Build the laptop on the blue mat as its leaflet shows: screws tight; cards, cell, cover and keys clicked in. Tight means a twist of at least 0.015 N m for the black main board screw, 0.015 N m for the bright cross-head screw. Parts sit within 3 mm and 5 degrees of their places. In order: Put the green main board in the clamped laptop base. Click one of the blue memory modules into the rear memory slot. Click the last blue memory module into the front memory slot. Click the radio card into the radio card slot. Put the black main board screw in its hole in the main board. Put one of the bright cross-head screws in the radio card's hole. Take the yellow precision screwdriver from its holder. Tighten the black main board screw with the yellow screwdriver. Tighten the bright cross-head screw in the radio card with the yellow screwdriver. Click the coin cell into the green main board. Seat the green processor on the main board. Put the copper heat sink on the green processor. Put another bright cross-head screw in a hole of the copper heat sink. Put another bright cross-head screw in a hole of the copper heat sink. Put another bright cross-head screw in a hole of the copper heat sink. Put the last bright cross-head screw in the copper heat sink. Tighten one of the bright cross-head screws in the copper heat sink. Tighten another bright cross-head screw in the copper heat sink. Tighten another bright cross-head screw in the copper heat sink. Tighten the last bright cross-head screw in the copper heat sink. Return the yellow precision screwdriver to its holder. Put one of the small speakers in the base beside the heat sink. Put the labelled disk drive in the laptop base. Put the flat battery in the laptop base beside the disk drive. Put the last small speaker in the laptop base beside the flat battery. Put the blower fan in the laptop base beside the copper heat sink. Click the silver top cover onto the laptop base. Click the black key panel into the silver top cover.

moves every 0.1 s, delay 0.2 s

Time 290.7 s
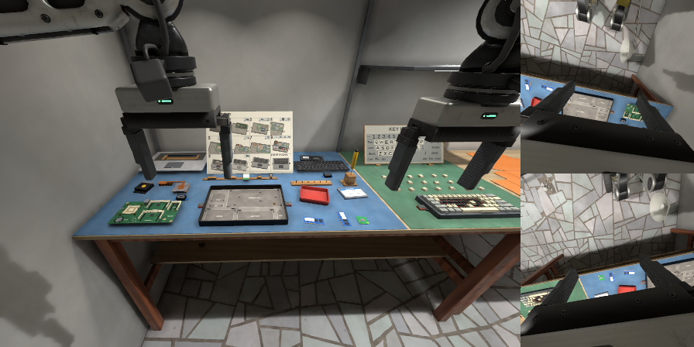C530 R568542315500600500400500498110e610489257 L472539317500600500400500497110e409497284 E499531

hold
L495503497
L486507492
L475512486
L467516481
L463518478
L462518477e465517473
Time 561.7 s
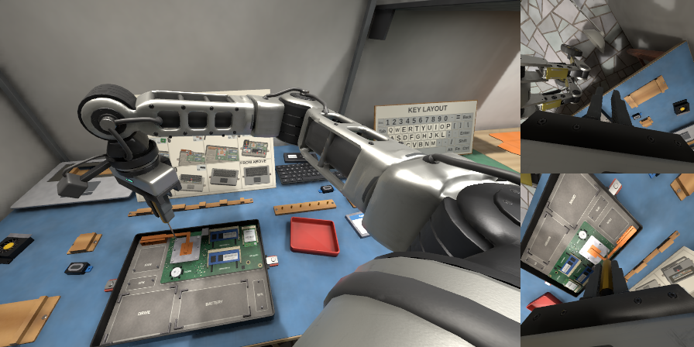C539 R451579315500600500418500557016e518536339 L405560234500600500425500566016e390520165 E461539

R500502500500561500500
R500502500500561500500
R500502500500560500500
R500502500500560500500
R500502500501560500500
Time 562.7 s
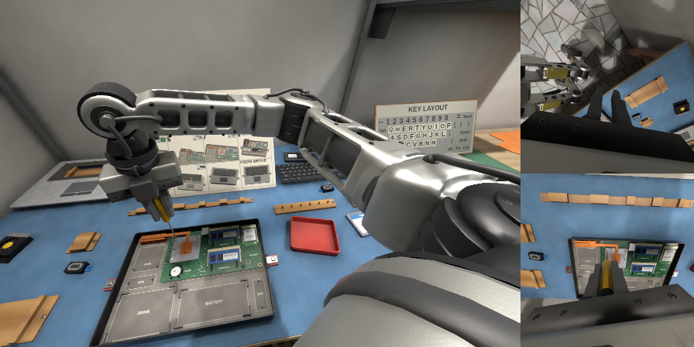C539 R451578315500600499595500530016e518536339 L405559234500600500425500566016e390520165 E461539

R500501501500556499500
R500498501500535499500
R500495500501509500500e499491500
R500496500501478500500e501486501
R500498500500453500500
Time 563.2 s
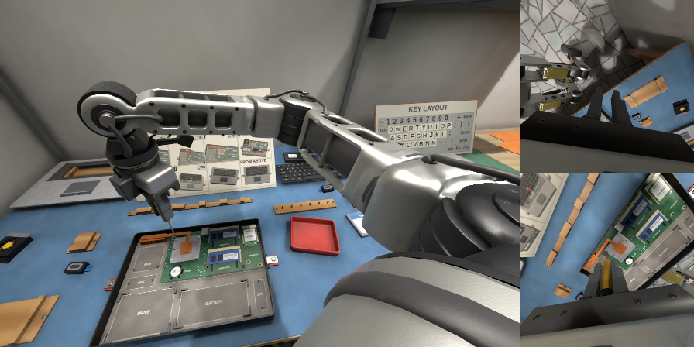C539 R451578315500600499585499447016e518537338 L405559234500600500425500566016e390520165 E461539

R500500501500442500500
R500499500500441500500
R500500500500441500500
R500500500500441500500
R500500500500440500500
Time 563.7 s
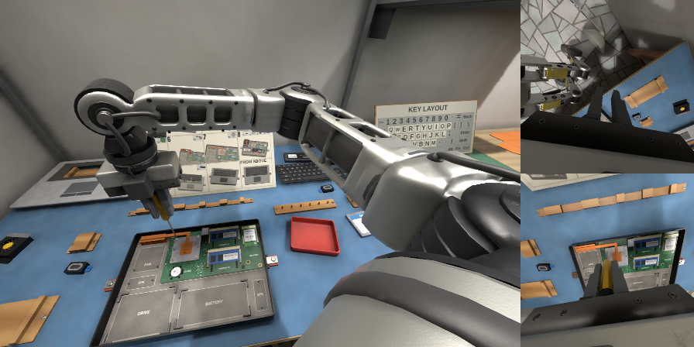C539 R451577315500600500594500533016e518533339 L405559234500600500425500566016e390520165 E461539

R500500500500440500500
R500500500500440500500
R500500500500441500500
R500500500500441500500
R500500500500440500500
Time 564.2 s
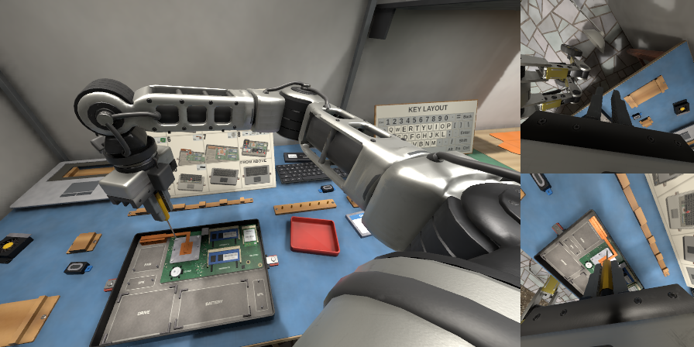C539 R451577315500600501511499599016e518534339 L405559234500600500425500566016e390520165 E461539

R500500500500440500500
R500500500500440500500
R500500500500440500500
R500500500500441500500
R500500500500441500500
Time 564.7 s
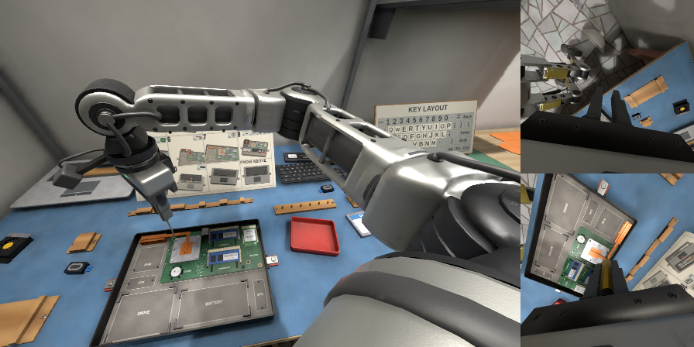C539 R451577315500600500415499553016e518534339 L405559234500600500425500566016e390520165 E461539

R500500500500440499500
R500500500500440499500
R500500500500440500500
R500500500500441500500
R500500500500445500500
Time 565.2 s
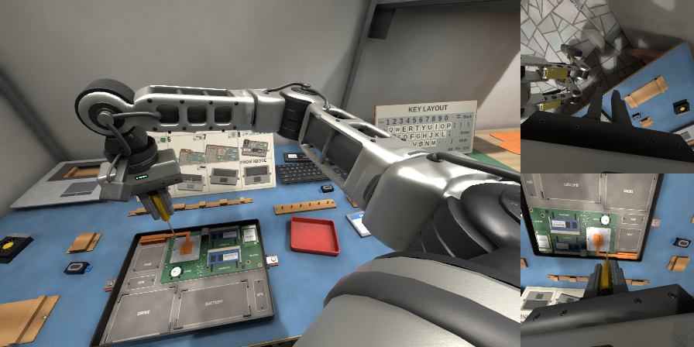C539 R451577315500600500415500447016e518534339 L405559234500600500425500566016e390520165 E461539

R500500500500465500500
R500499500500487500500
hold
hold
R500504499
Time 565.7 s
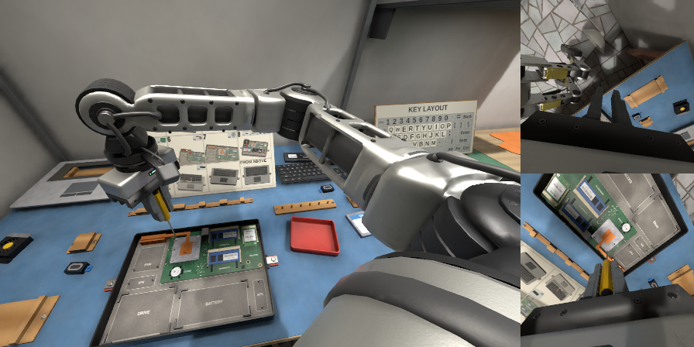C539 R451577315500600500464500407016e518534339 L405559234500600500425500566016e390520165 E461539

R500507499500504500500
R500506500500525500500
R500503500500547500500
R500503501500558500500
R500503501500560500500
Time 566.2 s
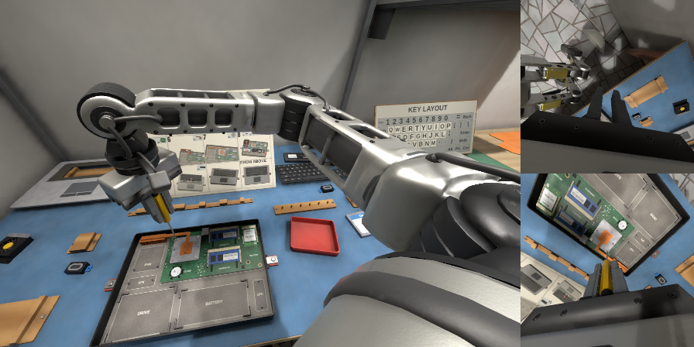C539 R451578315500600500442500418016e518534339 L405559234500600500425500566016e390520165 E461539

R500503501500560500500
R500503500500560500500
R500503500500561500500
R500503500500561500500
R500503500500560500500e500499500
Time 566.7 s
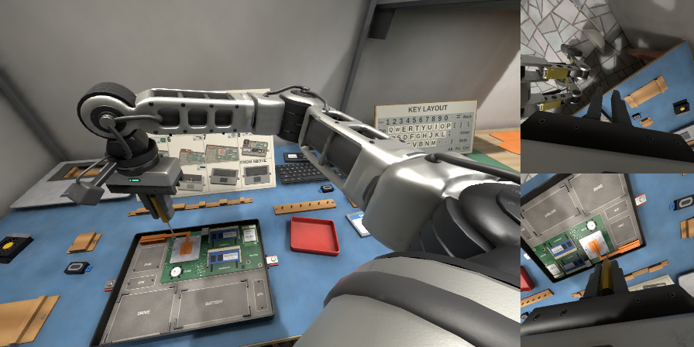C539 R451578315500600500401500515016e518535339 L405559234500600500425500566016e390520165 E461539

R500503500500560500500
R500503500500560500500
R500503500500560500500
R500503500500561500500
R500503500500561500500
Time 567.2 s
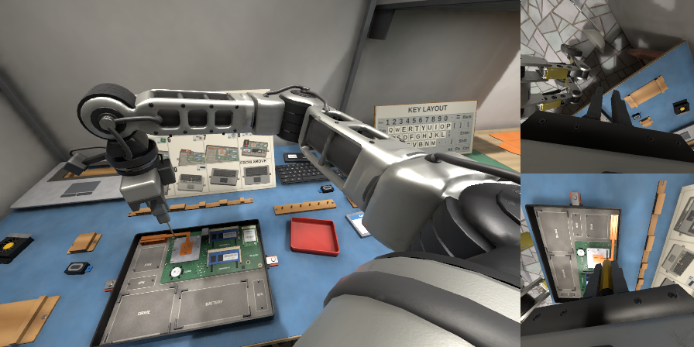C539 R451578315500600500460500592016e518535339 L405559234500600500425500566016e390520165 E461539

R500503500500560500500
R500503500500560500500
R500503500500561500500
R500503500500561500500
R500503500500560500500
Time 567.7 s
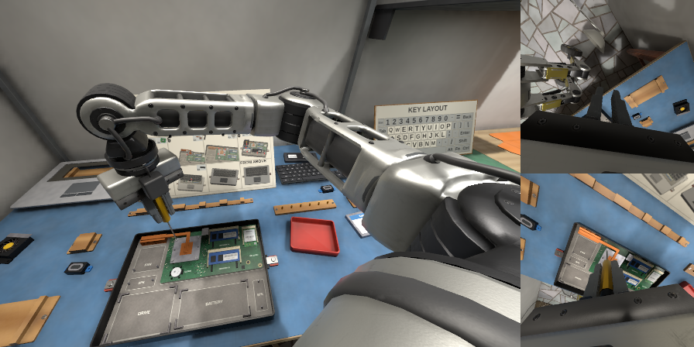C539 R451578315500600500565500576016e518536339 L405559234500600500425500566016e390520165 E461539

R500503500499560500500
R500503500499560500500
R500502500500556500500
R500500500500536500500
R500497500500510500500
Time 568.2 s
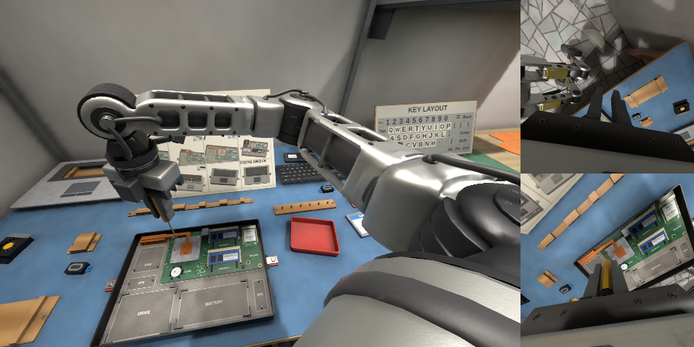C539 R451578315500600500594500465016e518536338 L405559234500600500425500566016e390520165 E461539

R500496500500478500500
R500497500500453500500
R500499500500442500500
R500500500500441500500
R500500500500441500500
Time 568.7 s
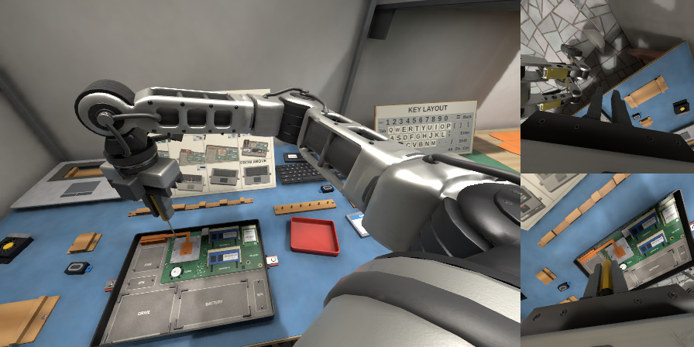C539 R451577315500600500599500490016e518536338 L405559234500600500425500566016e390520165 E461539

R500500500500440500500
R500500500500440500500
R500500500500441500500
R500500500500441500500
R500500500500440500500
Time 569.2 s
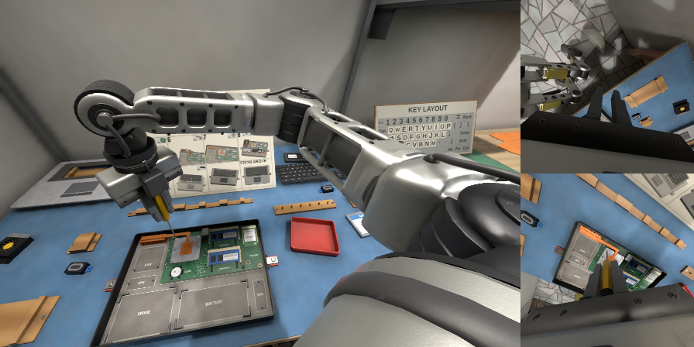C539 R451577315500600500553499585016e518535338 L405559234500600500425500566016e390520165 E461539

R500500500500440500500
R500500500500440500500
R500500500499440500500
R500500500499441500500
R500500500500441500500
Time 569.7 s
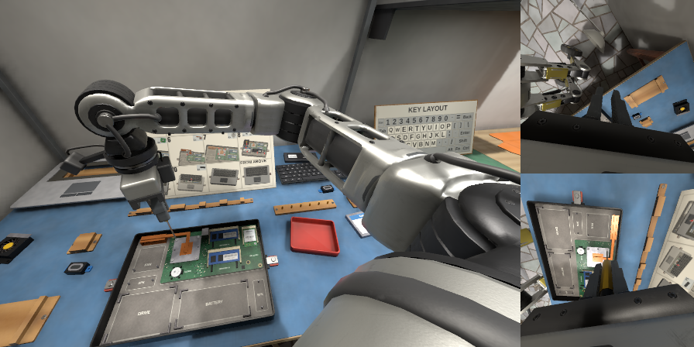C539 R451577315500600500447500585016e518535338 L405559234500600500425500566016e390520165 E461539

R500500500500440500500
R500500500500440500500
R500500500500441500500
R500500500500441500500
R500500500500440500500
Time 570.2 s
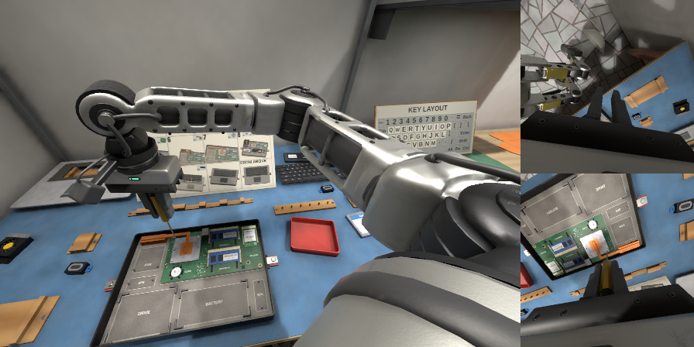C539 R451577315500600500401500489016e518535339 L405559234500600500425500566016e390520165 E461539

R500500500500440500500
R500500500500444500500
R500500500500465500500
hold
R500500500500498500500
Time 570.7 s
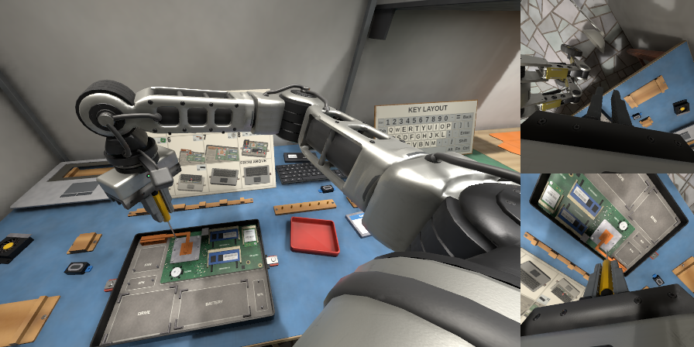C539 R451577315500600500460500408016e518535339 L405559234500600500425500566016e390520165 E461539

hold
hold
R500503500
R500506500500504500500
R500505501500525500500
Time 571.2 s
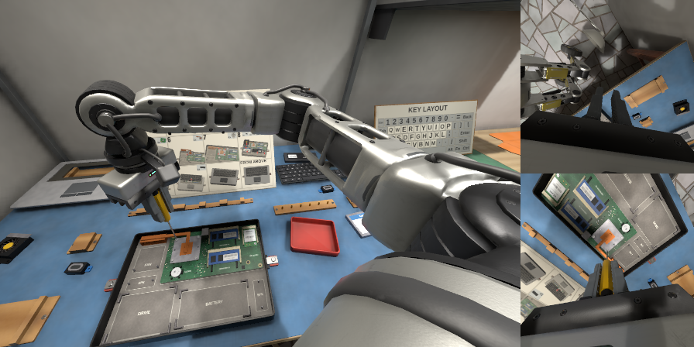C539 R451578315500600500464500407016e518535339 L405559234500600500425500566016e390520165 E461539

R500503500500547500500
R500503500500558500500
R500503500500560500500
R500503501500560500500
R500503501500560500500
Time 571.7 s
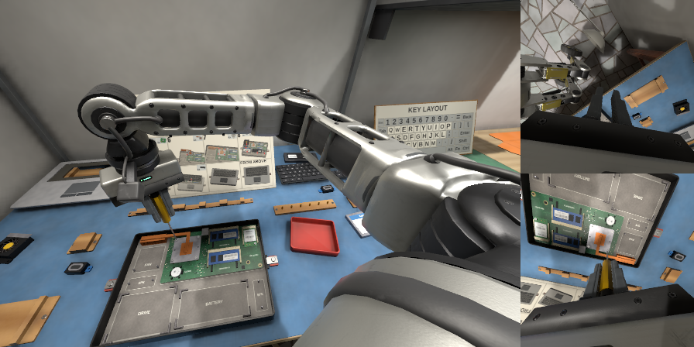C539 R451578315500600500419500441016e518536339 L405559234500600500425500566016e390520165 E461539

R500503500500561500500
R500503500501561500500
R500503500501560500500e500498500
R500503501500560500500
R500503501500560500500
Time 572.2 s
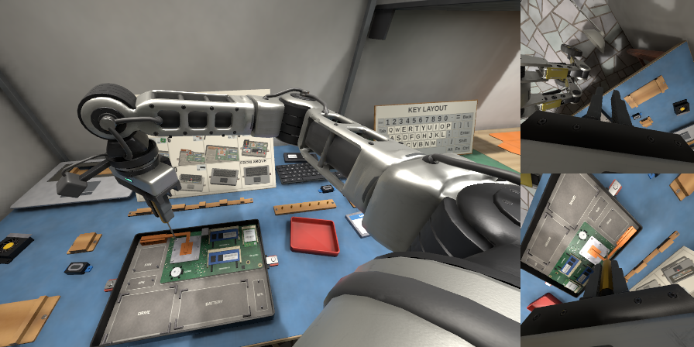C539 R451579315500600500418500557016e518536339 L405559234500600500425500566016e390520165 E461539

R500503500500560500500
R500503500500560500500
R500503500500561500500
R500503500500561500500
R500503500500560500500
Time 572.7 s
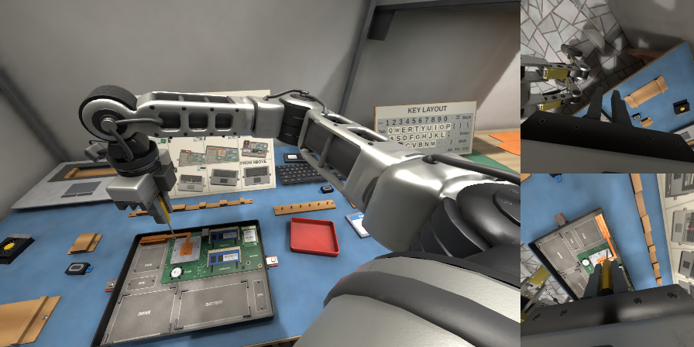C539 R451579315500600500515500599016e518537339 L405560234500600500425500566016e390520165 E461539

R500503500500560500500
R500503500500560500500
R500503500500560500500
R500503500500560500500
R500503500500561500500
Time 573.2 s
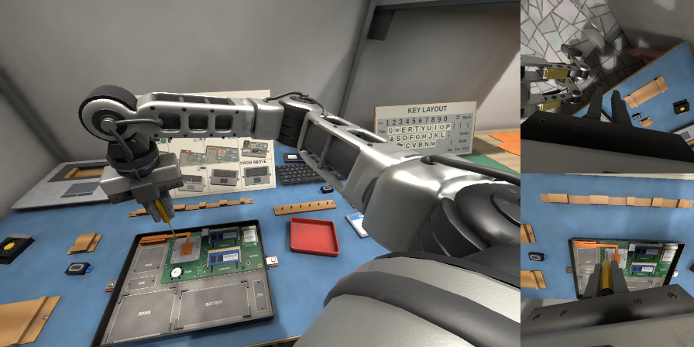C539 R451579315500600500595500530016e518538338 L405560234500600500425500566016e390520165 E461539

R500502500500557500500
R500499500500535500500e501494501
R499496500500509500500e500487501
R499496500500478500500e501487501
R500498500500453500500
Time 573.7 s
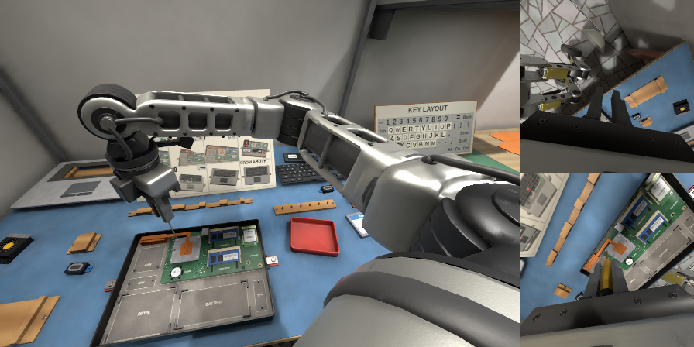C539 R451578315500600500585500447016e518537338 L405559234500600500425500566016e390520165 E461539

R501500501500443500500
R500500500500441500500
R500500500500440500500
R500500500500440500500
R500500500500441500500
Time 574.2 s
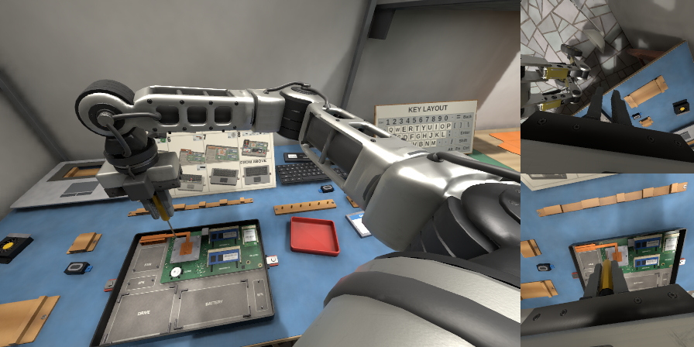C539 R451577315500600500594500533016e518534339 L405559234500600500425500566016e390520165 E461539

R500500500500441500500
R500500500500440500500
R500500500500440500500
R500500500500440500500
R500500500500441500500
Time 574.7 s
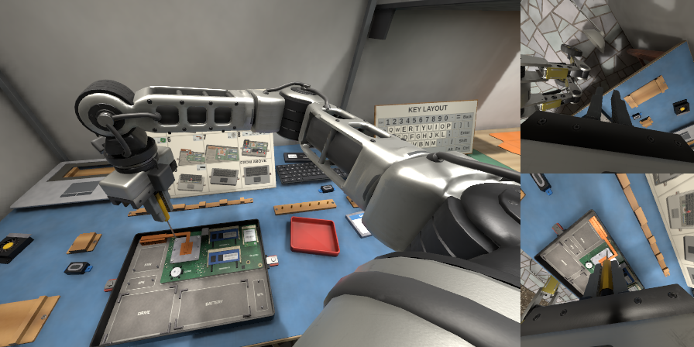C539 R451577315500600500511500599016e518534339 L405559234500600500425500566016e390520165 E461539

R500500500500441500500
R500500500500440500500
R500500500500440500500
R500500500500440500500
R500500500500440500500
